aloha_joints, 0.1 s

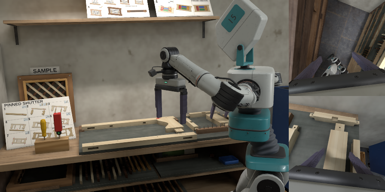R joints 100 120 -117 133 -134 74 77, 272 -556 65, 26 -39 -88, -82 -57 1, 104. L joints 148 81 -117 111 -71 115 -86, 330 420 306, 0 0 -100, 88 -47 0, 128. Torso joints 336. Base. Camera -14 1515 620, 38 -91 -19, -92 -38 -4
[2.580, 1.420, -2.036, 1.932, -1.234, 2.013, -1.509, 1.00, 1.752, 2.094, -2.036, 2.329, -2.336, 1.283, 1.351, 0.81, 0.336, 0.000, 0.000, 0.000]

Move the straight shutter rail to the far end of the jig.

[2.579, 1.421, -2.036, 1.933, -1.234, 2.012, -1.509, 1.00, 1.739, 2.075, -2.098, 2.307, -2.388, 1.231, 1.393, 0.81, 0.336, 0.000, 0.000, 0.000]
